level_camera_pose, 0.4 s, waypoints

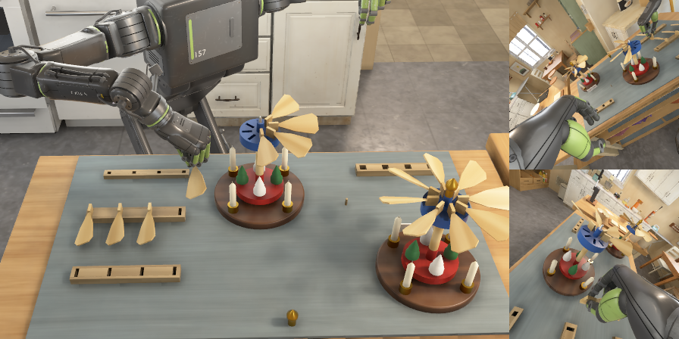R -124 849 988, 1 100 7, 99 0 -14, 0, tips 15 38 124, 18 54 125, 6 43 66, -9 40 59, -21 40 53. L 267 697 1360, 0 100 0, -7 0 100, 32, tips 15 -23 124, 24 -71 125, 6 -70 126, -10 -40 66, -21 -39 60. Base. Camera 1008, 0 66 75, 100 0 0
R469712497501600507599500486000t500500500i500500500m500500500r500500500l500500500 L567674590500600500493500600032t500500500i500500500m500500500r500500500l500500500 B500500500

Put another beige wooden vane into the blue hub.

R484692502505600501587496452000t503514495i500487494m500501497r499502498l500501498 L567674590500600500493500600033i500499500m500499500l499500500
